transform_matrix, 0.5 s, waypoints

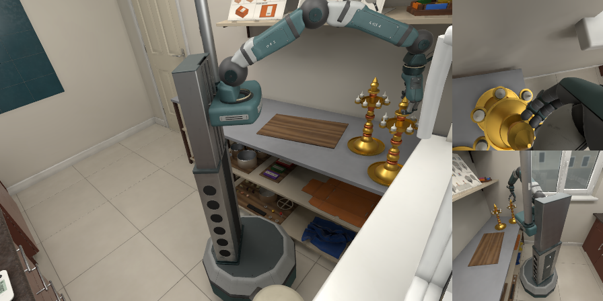R 702 21 355, -1 60 -80, 1 -80 -60, 45, tips 15 17 124, 21 77 125, 4 76 125. Base. Camera 244 -1036 865, -21 82 -53, 98 15 -15
matrix: 1.000 0.007 -0.012 0.702 0.013 -0.798 0.602 0.021 -0.005 -0.602 -0.798 0.355; gripper: 0.045; thumb: 0.015 0.017 0.124; index: 0.021 0.077 0.125; middle: 0.004 0.076 0.125
base: 0.000 0.000 0.000

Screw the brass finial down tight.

matrix: 0.379 0.739 -0.557 0.705 0.926 -0.303 0.228 0.025 0.000 -0.602 -0.799 0.355; middle: 0.004 0.077 0.125
